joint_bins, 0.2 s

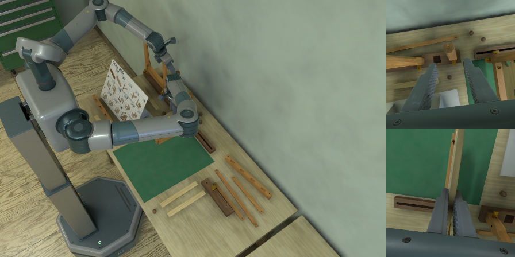R joints 86 25 -101 97 -94 79 -106, 595 -83 1019, -3 0 -100, 1 100 0, 9. L joints 104 26 -107 99 -99 71 -105, 699 98 1160, 34 -1 -94, -1 -100 0, 48. Torso joints 873. Base. Camera 5 -1095 2448, 35 49 -80, 83 -56 2

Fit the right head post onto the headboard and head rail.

128 128 128 128 128 128 128 0 126 127 127 127 127 127 128 96 128 128 128 128
